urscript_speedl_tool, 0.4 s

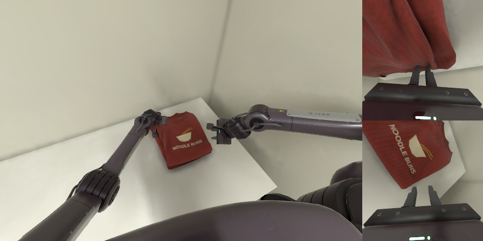R 168 575 388, -21 87 45, 5 -45 89, 30. L -132 670 549, 5 83 56, -100 0 9, 14. Base. Head -15 50. Camera 1537, 0 77 64, 100 0 0

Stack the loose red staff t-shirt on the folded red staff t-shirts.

speedl(in_tool([0.000, 0.000, 0.000, 0.00, 0.00, 0.00]), a=5) # right
rq_move(186) # right
speedl(in_tool([0.007, 0.000, 0.011, 0.00, 0.00, 0.00]), a=5) # left
rq_move(223) # left
set_base([0.000, 0.000, 0.000])
set_head([0.00, 0.00])
